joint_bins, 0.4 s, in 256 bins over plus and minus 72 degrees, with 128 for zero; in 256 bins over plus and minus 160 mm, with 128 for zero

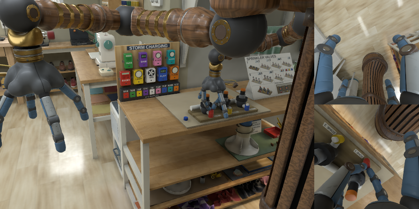R joints 65 77 -114 131 64 -82 2, 468 -249 89, 0 -1 -100, 36 93 -1, 5, tips 0 -12 179, 134 0 167, 0 13 180, -132 0 167. L joints -5 88 83 123 -92 -96 61, 376 625 325, -1 0 -100, 100 -1 -1, 195, tips 0 110 179, 110 0 179, 0 -110 179, -110 0 179. Torso joints 372. Camera -231 768 639, 68 -60 -41, -66 -75 0

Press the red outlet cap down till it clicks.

128 130 128 129 129 129 129 0 128 128 128 120 128 133 128 128 128 135 128 132 128 128 128 128 128 128 127 255 128 128 128 128 128 128 128 128 128 128 128 128 129
